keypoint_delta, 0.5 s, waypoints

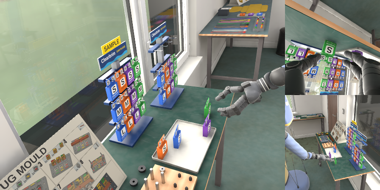R 293 617 893, -85 51 15, -8 16 -98, 68, tips 0 -46 176, 15 44 178, -15 44 178. Base. Camera 692, -6 50 86, 99 13 0

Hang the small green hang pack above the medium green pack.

R494578472522442554462413577t500500500i500500500m500499500 B500500500
